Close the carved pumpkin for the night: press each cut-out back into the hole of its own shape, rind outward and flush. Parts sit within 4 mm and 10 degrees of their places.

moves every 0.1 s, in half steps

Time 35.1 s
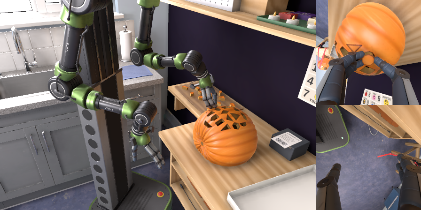C531 R485680431525595481578469446126t500425646i512574647m488574647e405605461 L563648492531583454557523579019t500520645i512483646m488484647e475611563

Lt500501500i500501500m500501500
Lt500501500i500498500m500498500
Lt500502500i500497500m500497500
Lt500503500i500495500m500495500
hold
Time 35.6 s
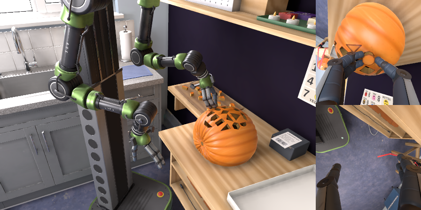C531 R485680431525595481578469446126t500425646i512574647m488574647e405605461 L563648492531583454556523579025t500524645i512481646m488482646e475611563

Lt500503500i500495501m500495501
Lt500500499i500496501m500496501
L498496501t500499500i500496501m500496501
L495486507i500496501m500496501
L484478500m500496500
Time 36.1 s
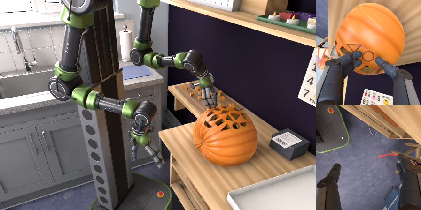C531 R485680431525595481578469446126t500425646i512574647m488574647e405605461 L563647493531583454556523579031t500524645i512476647m488477647e475611563

L470476481i500499500m500498500
L468488469t500501500
L484504472
L499514483
L505516488
